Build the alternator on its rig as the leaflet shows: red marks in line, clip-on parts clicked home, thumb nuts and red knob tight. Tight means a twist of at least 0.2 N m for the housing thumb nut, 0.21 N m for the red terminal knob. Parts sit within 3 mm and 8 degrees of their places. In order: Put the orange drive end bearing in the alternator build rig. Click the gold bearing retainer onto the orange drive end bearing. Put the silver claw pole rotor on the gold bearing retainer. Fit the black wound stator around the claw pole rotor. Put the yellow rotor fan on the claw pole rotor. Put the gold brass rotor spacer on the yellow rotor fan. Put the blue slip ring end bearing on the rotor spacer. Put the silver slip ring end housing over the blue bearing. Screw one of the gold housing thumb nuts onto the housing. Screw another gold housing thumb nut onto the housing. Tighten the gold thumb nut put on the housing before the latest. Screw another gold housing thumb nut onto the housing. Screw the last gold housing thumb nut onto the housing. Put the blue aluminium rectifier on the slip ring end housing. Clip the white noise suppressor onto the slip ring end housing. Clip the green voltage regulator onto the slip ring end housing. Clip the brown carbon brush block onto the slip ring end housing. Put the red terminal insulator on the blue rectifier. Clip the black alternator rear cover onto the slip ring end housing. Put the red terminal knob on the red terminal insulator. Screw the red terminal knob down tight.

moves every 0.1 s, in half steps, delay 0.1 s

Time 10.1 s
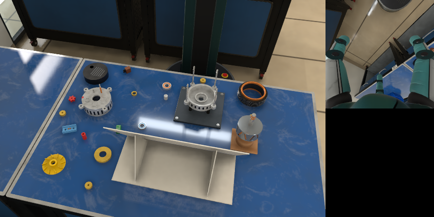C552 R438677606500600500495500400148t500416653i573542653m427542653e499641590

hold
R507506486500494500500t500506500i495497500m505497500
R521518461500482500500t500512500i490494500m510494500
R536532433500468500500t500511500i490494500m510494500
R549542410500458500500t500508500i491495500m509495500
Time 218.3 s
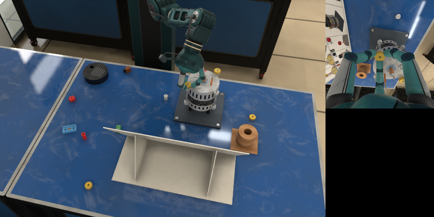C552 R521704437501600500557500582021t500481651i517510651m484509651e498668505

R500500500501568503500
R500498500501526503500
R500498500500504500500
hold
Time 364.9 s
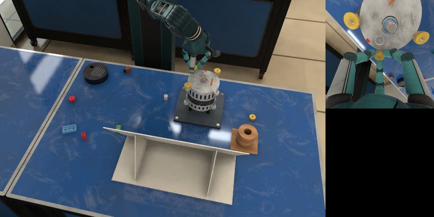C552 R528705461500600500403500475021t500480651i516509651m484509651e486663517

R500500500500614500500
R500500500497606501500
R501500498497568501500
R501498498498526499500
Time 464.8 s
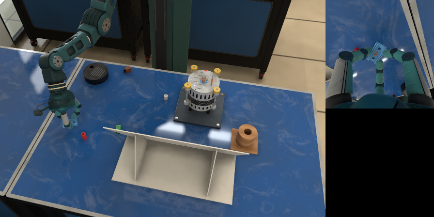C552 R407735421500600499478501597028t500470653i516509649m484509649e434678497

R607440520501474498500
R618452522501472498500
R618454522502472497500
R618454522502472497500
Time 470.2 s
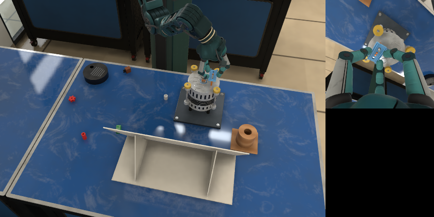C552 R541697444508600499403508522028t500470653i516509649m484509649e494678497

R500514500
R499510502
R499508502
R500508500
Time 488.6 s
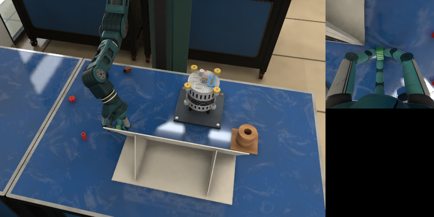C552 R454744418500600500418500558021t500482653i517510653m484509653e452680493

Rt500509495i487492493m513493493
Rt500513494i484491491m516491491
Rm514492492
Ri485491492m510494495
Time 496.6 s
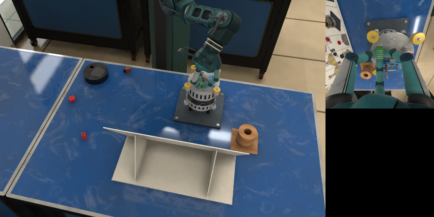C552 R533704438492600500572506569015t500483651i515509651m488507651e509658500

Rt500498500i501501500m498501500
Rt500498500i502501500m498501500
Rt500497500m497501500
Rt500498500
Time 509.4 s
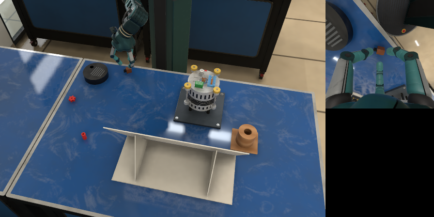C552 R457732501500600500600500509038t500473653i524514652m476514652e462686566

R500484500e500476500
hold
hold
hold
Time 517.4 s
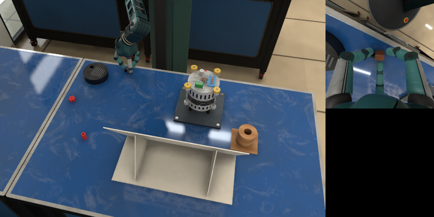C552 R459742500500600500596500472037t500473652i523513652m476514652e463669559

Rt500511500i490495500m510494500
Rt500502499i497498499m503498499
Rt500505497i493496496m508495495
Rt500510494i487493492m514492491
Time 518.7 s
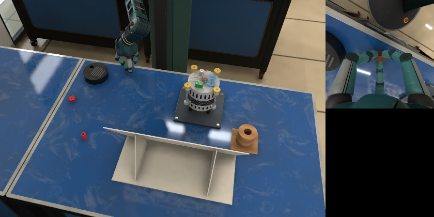C552 R459742501500600500596500472016t500485650i513507650m483510652e463669559

Rt500499500i501500500m499500500
Rt500498500i501501500m499500500
Rt500498501i502501500m499501500
Rt500497500i503501500m499501499
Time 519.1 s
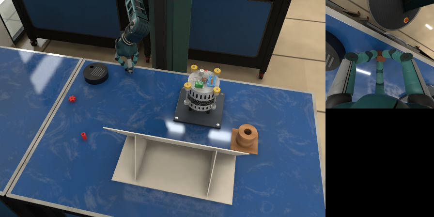C552 R459742500500600500596500472020t500484650i514508650m481511653e463669559

Rt500492501i507504501m495503499
Rt500492502i507504502m496502500
Rt500494502
Rt500497501i503502501
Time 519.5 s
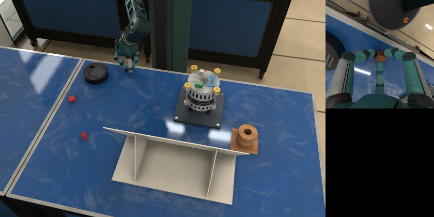C552 R459742500500600500596500472032t500477651i520511651m477513652e463669559

Rt500498500
hold
Ri501501500
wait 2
R500478500
R500460500
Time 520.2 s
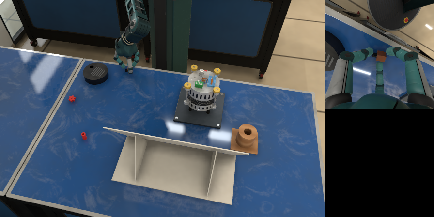C552 R459741501500600500596500472038t500473652i523514652m476514652e463669559

R502466501500506500500
R503484499500514500500
R505498496500518500500
R505506496500518500500
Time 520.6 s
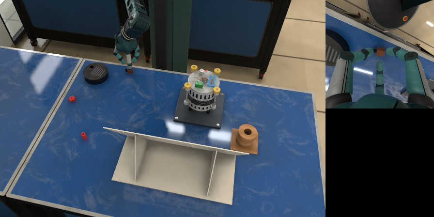C552 R460735500500600499594500466038t500473652i524514652m476514652e463669559

R504506498500512500500
hold
hold
hold
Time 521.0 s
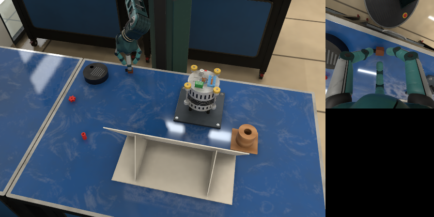C552 R460736500500600499592500460038t500473652i524514652m476514652e464669557

hold
R500508500
R500518500
R500522500
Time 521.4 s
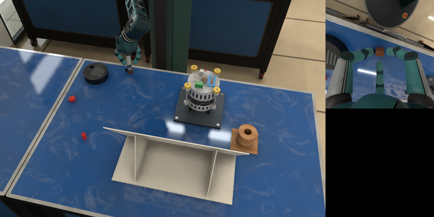C552 R460737500500600500592500460038t500473652i524514652m476514652e464669557

R500520500
R500514500
R500510500
hold
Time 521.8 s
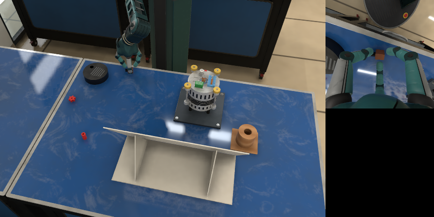C552 R460741500500600500592500460038t500473652i524514652m476514652e464669556

R500502500
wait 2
Rt500505500i496497500m504497500
Rt500510500i491495500m509495500
Rt500511500i490494500m510494500
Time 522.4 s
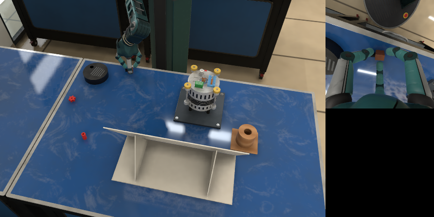C552 R460742500500600499592500460033t500476652i522512652m478512652e464669556

Rt500502500i496498499m504498499
Rt500505497i492496495m508495495
Rt500510495i487492492m514492492
Rt500512494i485492492m515491491
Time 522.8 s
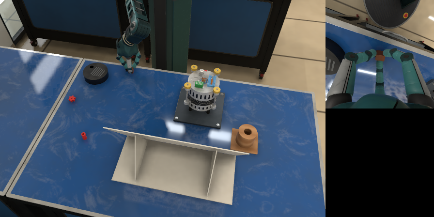C552 R460742500500600499592500460020t500482652i515509651m483510652e464669556

Rt500509495i489493494m516491491
Rt500508496i491495495m517490490
hold
Rm516490491
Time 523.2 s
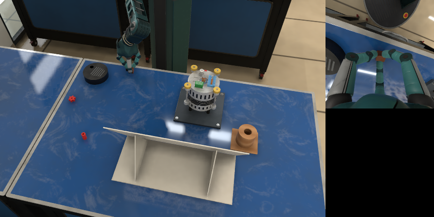C552 R460742500500600500592500460017t500485650i513507650m483510652e464669556

Rt500504498i495497498m508495496
Rt500500499i499500500m500500501
Rt500499500i501500500m499500500
Rt500498500i501501500m499500500
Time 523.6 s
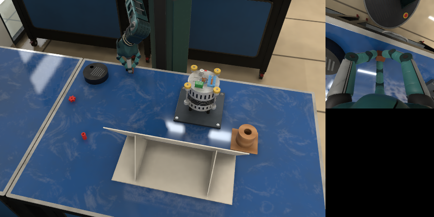C552 R460742500500600499592500460019t500484650i513508651m482511653e464669556

Rt500498500i502501500m499501499
Rt500497500i503501500m499501499
Rt500493501i507504501m495503500
Rt500493501i507504501m496502500
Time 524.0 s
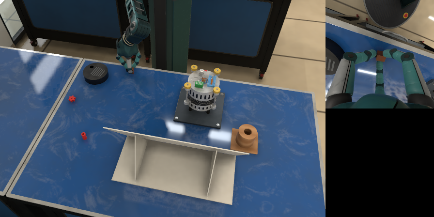C552 R460742500500600499592500460024t500481651i516509651m480512652e464669556

Rt500494501i506503501
Rt500497501i503502501
Rt500498501i502501501
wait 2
R500476500
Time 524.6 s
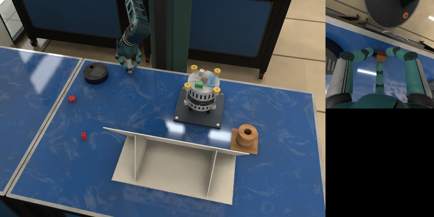C552 R460742500500600499592500460037t500473652i523513652m476514652e464669556

R500452500
R500446500500494500500
R501456498502486501500
R502478497502470501500
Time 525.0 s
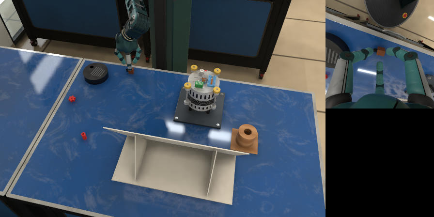C552 R460734500500600499592500461038t500473652i523513652m476514652e463669558

R502500494501454498500
R502514494500442500500
R502518494500438500500
R502520494500442500500
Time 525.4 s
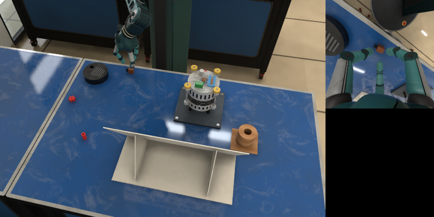C552 R461732499500600500600500491038t500473652i523513652m476514652e463669561

R502518494498452499500
R501512496498466499500
R501508498500478500500
R501504498499488502500
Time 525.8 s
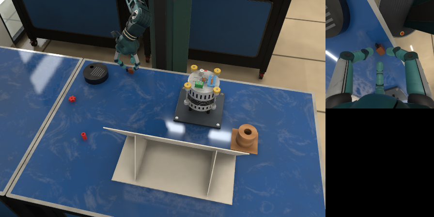C552 R461736498500600500597500526038t500473652i523513652m476514652e461668565

hold
R500500500498500499500
hold
hold
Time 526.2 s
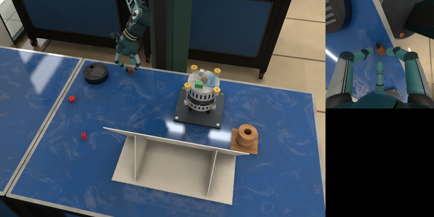C552 R461736497500600500595500531038t500473652i523513652m476514652e461668566

R500502500
R499508502500502500500
R499518502
R500524500
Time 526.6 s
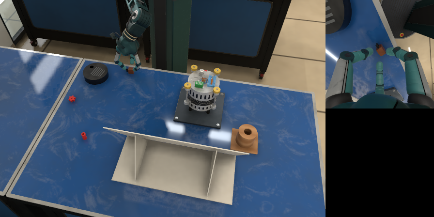C552 R461737498500600500595500531038t500473652i523513652m476514652e461668566

R500520500
R501514498
hold
hold
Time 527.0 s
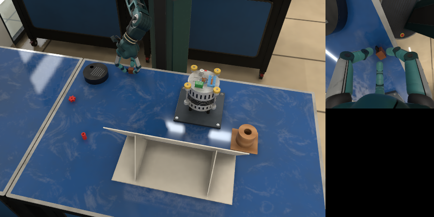C552 R461741498500600500595500530038t500473652i523513652m476514652e461668565

hold
Rt500506500i495497500m504497500
Rt500511500i490494500m509495500
Rt500511500i490494500m510494500
Rt500503499i497498499m503498499
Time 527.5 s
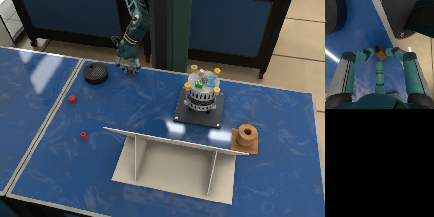C552 R461742498500600500595500530028t500479653i519511653m480512652e461668565

Rt500505497i493496495m506496496
Rt500509495i487493492m512493493
Rt500510495i486492492m513493493
hold
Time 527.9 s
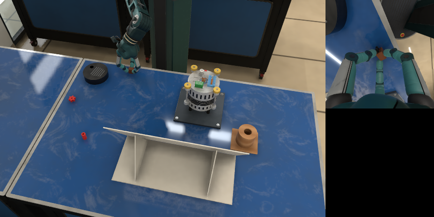C552 R461742498500600500595500530021t500482652i516509652m483510652e461668565

hold
R499476502500502500500t500506498i488493494m508495496
R500454500500506500500t500505498i487492493
R500456500500520500500
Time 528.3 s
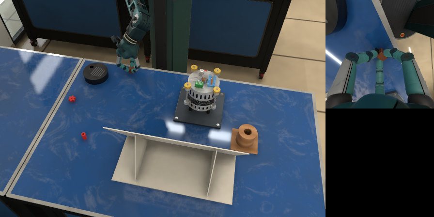C552 R461740498500600500595500530017t500485651i517510652m486508650e461668565

R500470500500536500500t500506497i485491492m508496496
R501484498500552500500t500507496i484490491m509496495
R502492497498564499500m510495495
R504496498491570499500i483490490m510496495
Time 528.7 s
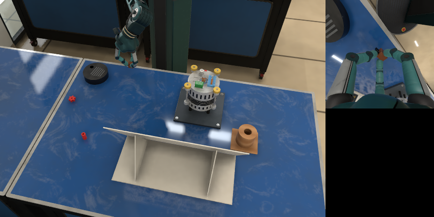C552 R461733498500600499600500506017t500485651i517510652m486508650e462669563

R504496501481568497500m510496495
R506494502471564493500i484490491m510496495
R507492500466562489500i484490491m510496495
R509492497467562485500i484490491m510496495
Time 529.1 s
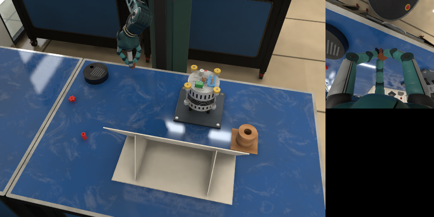C552 R462732497500599486591494458017t500485650i517510652m486508650e462669562

R513490492469564481500i484490491m510497495
R518486488474564475500i484490491m510497495
R523484484475562469500t501507497i484490491m510497496
R527480482479562464500t501507497i484490491m510497496
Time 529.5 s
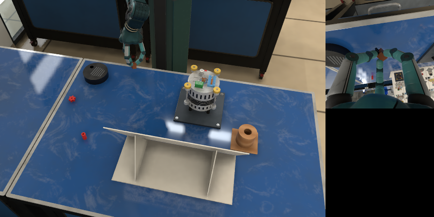C552 R465730495500594465566474429017t500485650i517510652m486508650e461668567

R532476478484560460500t501507497i484490491m510497496
R538470473489560456500t501507497i484489490m511497495
R545466465491558453500t501507497i484489490m511498495
R554462459496558452500t501507497i484489490m511498495
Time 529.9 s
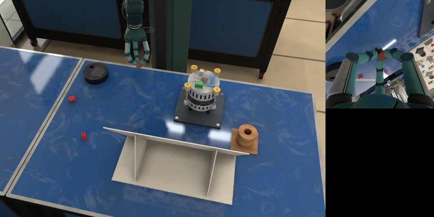C552 R472724490506586450512450414017t500485650i517510652m486508650e462668569

R562456455505558450500t501507497i484490491m511498495
R569448448515556452500t501507497i484490491m511498496
R576444441525556456500t501507497i484489491m511498496
R585440435535556463500t501507497i484489491m511498496
